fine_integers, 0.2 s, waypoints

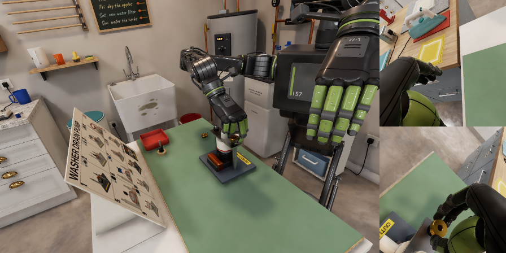R 461 -126 157, 2 0 -100, 26 97 1, 18, tips 15 30 124, 24 64 126, 6 62 126, -10 42 56, -22 42 51. L 527 95 304, 0 0 -100, -100 0 0, 96, tips 15 12 123, 21 -106 124, 4 -106 125, -13 -107 122, -28 -104 102. Base. Camera 911 130 496, -63 -61 -49, -64 76 -12
46082,-12552,15654,4038,30937,59,1777,1504,3034,12389,2395,6378,12588,577,6245,12591,-1007,4242,5580,-2201,4207,5093,52700,9507,30417,22207,-22206,-39,9600,1502,1197,12309,2112,-10564,12424,401,-10617,12531,-1257,-10691,12154,-2816,-10435,10223,0,0,0

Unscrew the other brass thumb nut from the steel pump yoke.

46009,-12660,15857,-3035,31159,166,272,1544,4781,11787,2164,4910,12080,552,5031,12062,-1056,4191,5639,-2130,4121,5158,52637,9515,30432,22216,-22213,-36,9600,1502,1195,12310,2112,-10563,12425,401,-10616,12531,-1257,-10692,12153,-2816,-10435,10224,-5,1,-5
